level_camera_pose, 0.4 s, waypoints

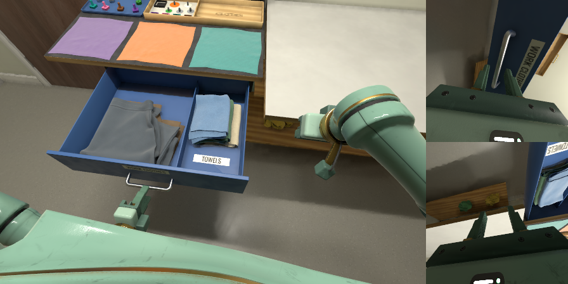R 238 422 261, 7 90 42, -99 0 16, 46. L -202 605 164, 13 47 87, 7 -88 47, 33. Base. Head 11 60. Camera 1305, 0 87 50, 100 0 0
R560606315507590542401500516046 L449651291513547587507412547033 B500500500 E500500

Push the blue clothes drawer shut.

R559606315508591542401501516046 L450654297513547587507412546030 E499500
